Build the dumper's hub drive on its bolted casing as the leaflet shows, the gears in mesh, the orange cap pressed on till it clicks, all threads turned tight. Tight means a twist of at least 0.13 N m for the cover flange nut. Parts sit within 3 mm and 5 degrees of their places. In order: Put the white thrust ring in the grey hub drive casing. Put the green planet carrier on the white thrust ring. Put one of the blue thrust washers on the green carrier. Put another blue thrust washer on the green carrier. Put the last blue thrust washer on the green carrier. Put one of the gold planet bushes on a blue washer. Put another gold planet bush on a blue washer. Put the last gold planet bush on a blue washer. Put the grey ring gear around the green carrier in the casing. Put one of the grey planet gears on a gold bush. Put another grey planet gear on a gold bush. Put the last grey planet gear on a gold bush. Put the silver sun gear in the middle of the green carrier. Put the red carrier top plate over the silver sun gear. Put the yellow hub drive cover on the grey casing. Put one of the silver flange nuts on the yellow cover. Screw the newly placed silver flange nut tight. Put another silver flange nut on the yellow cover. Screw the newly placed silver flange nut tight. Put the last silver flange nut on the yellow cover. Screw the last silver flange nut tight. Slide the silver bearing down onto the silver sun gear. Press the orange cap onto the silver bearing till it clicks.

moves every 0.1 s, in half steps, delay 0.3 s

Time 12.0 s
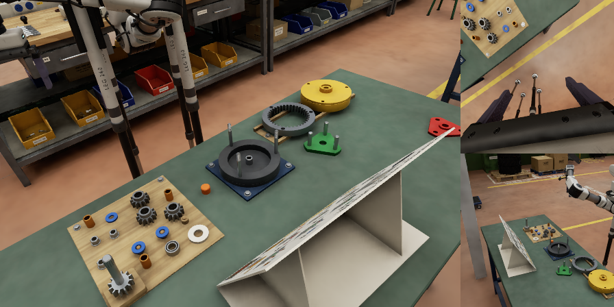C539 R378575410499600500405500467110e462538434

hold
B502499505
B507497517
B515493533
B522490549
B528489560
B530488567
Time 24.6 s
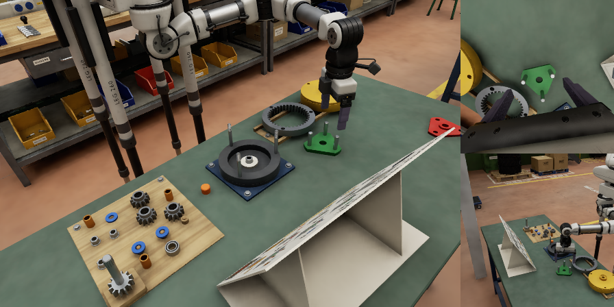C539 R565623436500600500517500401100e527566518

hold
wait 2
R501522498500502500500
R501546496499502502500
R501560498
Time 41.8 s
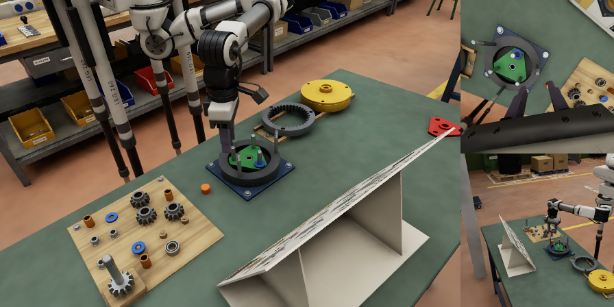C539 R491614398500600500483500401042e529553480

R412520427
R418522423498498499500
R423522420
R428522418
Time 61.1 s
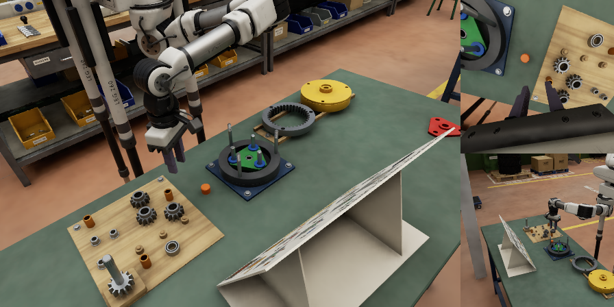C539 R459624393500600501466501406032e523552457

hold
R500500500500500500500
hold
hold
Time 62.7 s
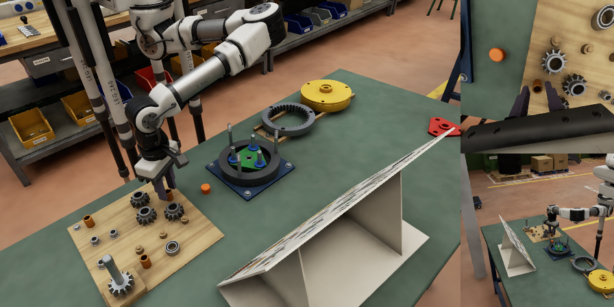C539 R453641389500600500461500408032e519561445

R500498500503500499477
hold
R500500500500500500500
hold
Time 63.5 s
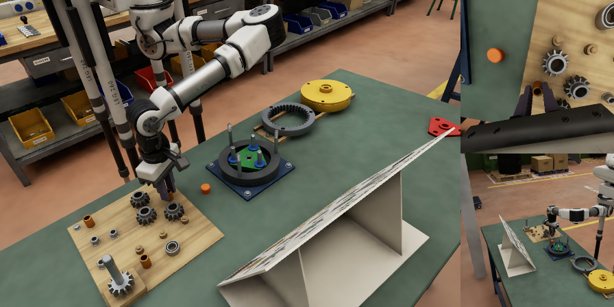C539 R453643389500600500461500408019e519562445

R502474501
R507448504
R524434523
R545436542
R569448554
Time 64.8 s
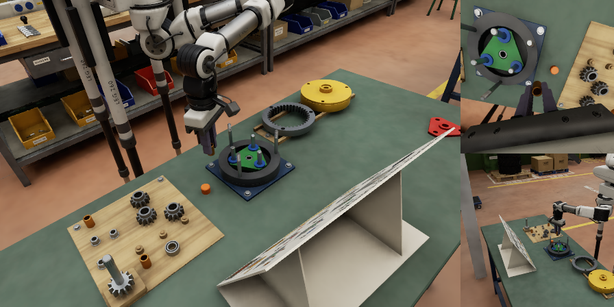C539 R483621408500600500461500408018e529552482

R592488490
R564510491
R535528495501500498500
R513524498
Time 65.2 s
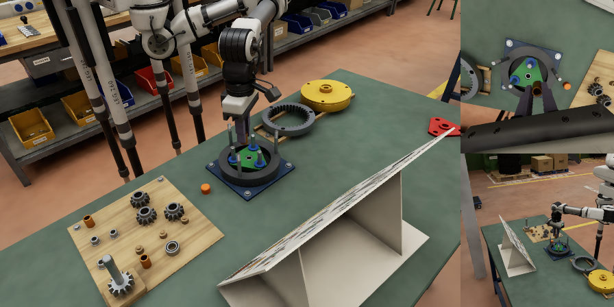C539 R505615408499600500462499408018e529552494

hold
hold
hold
hold
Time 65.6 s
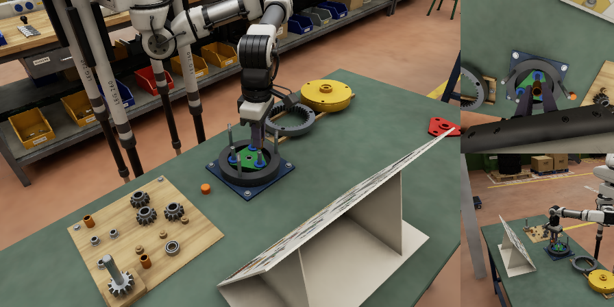C539 R512619407500600500462500408018e530555495

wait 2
R501510498
R501520498
R501524498
R500524500
R500532500
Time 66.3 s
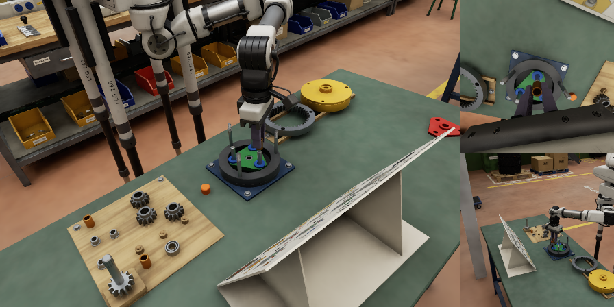C539 R512620407500600500462500408018e530555495

R500542500
R498544499
R500538500
R500522500
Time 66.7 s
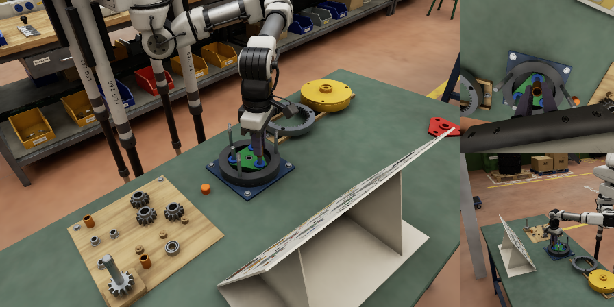C539 R512627407500600500462500408018e530558494

R500508500
hold
hold
R500500500
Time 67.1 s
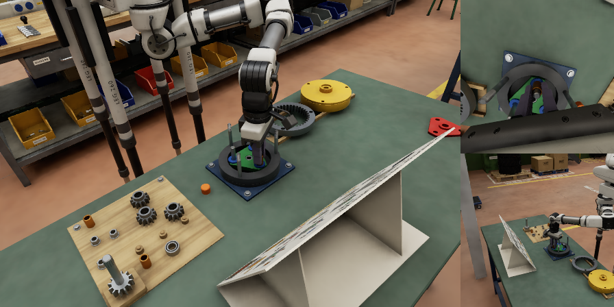C539 R512632407500600500462500408018e531562494

hold
hold
hold
R500502500500500500510
R500500500500500500508
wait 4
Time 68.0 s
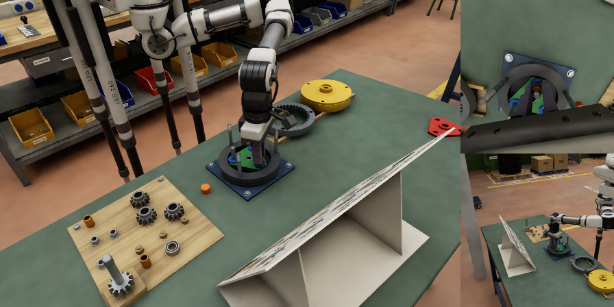C539 R512632407500600500462500408026e531562494

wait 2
R500478500
R500454500
R496436499
R487432496502500501505
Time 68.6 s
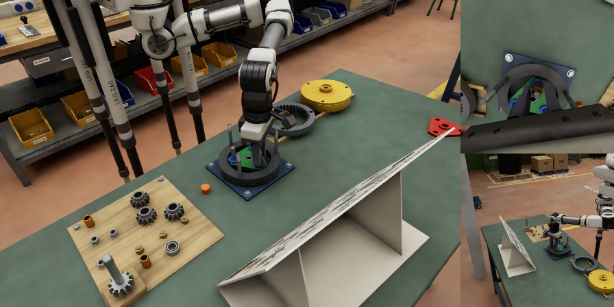C539 R512632407500600500462500408026e531562494

R457438484
R427452472500500500500
R404474467
R394490464
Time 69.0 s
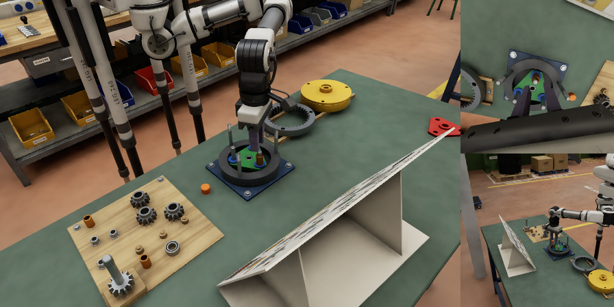C539 R508618405500600500462500408026e530554492

R390502462
R391510461
R390512462
R392512463
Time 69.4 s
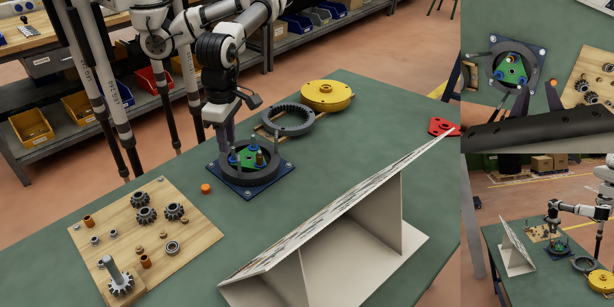C539 R489614399500600500462500408031e528551482

R392514463
R390514462
R390512462498502499500
R392512463
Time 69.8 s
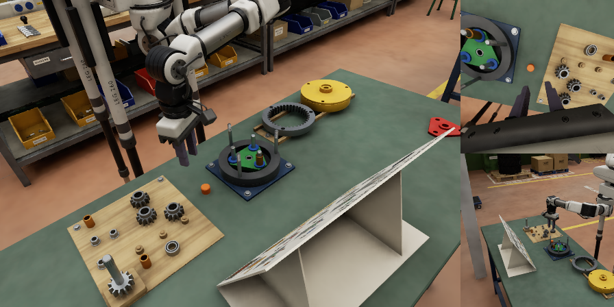C539 R467617391501600501462501408031e524549462

R392512463
R392514463499500502500
R390514462
R392518465
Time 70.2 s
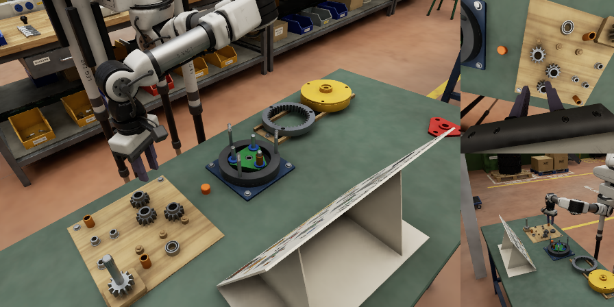C539 R441620382501600500461501408031e510549437

R393524466
R402530466
R424534474
R451536484
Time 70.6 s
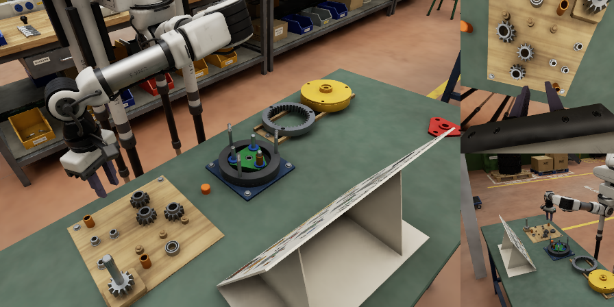C539 R419624374500600501461501408031e494552420

R477524493
hold
R500500500
hold
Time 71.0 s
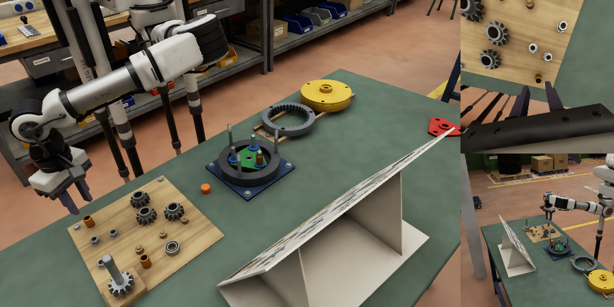C539 R407630370500600501461501408031e485556413

hold
hold
R500500500
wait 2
R500518500500502500500
R500536500
R500548500e497514495
R500546500e497516495
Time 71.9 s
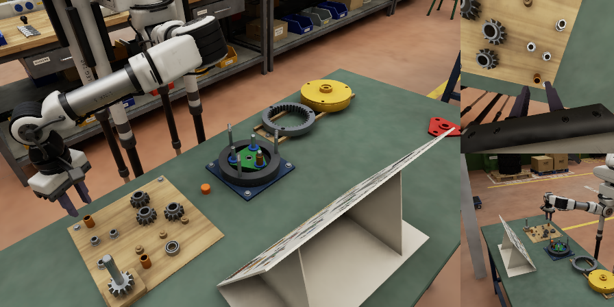C539 R407630370500600500461500408031e484557412

R500536500e499516496
R500528500
R502514501
R502506501
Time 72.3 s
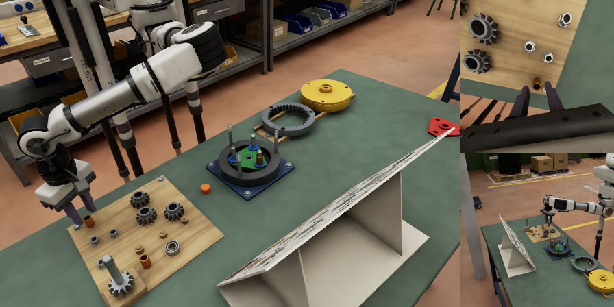C539 R407640370500600500460500408031e484561411

hold
R500500500500500500477
hold
hold
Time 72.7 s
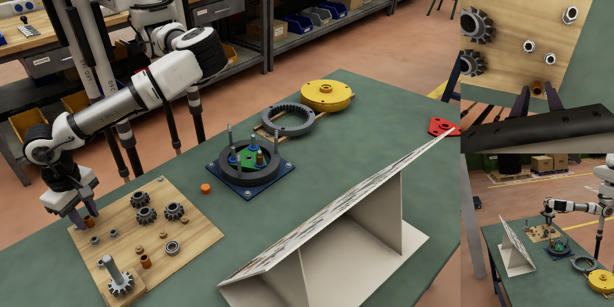C539 R407642370500600500461500408031e484562411

hold
hold
hold
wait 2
R504478501
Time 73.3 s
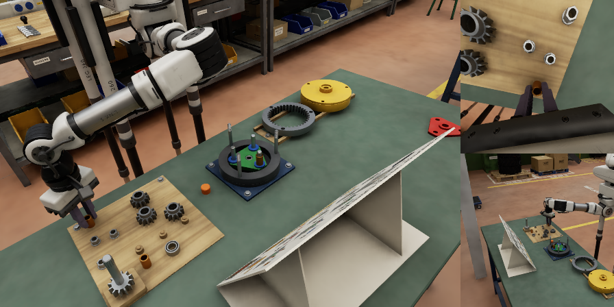C539 R407642370500600500460500408019e484562411

R511454506
R536442518
R563446533
R585458542
R592468548
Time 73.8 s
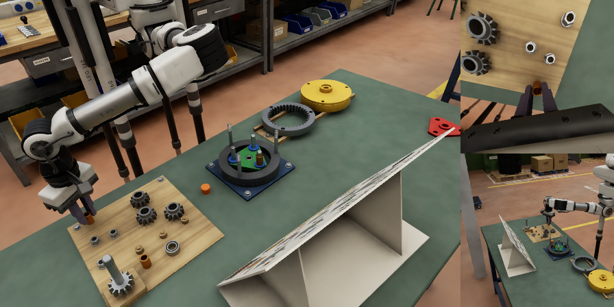C539 R408638370500600500461500408018e485559412

R592474548
R593478549
R595482550
R595482550
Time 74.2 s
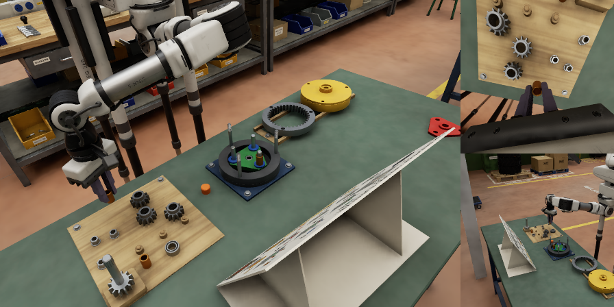C539 R426628380500600500460500408018e503551428

R595482550502502501500
R593482549
R593484549
R595482550
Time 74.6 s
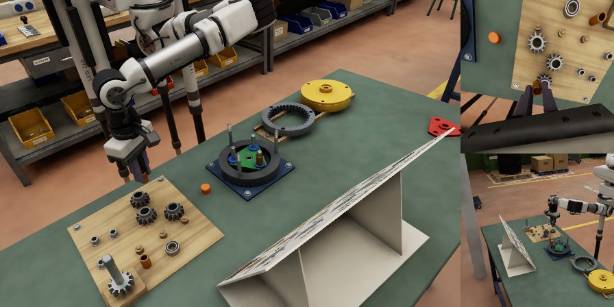C539 R446624391500600500460500408018e517549448

R595482550
R595482550
R593484549
R595484550
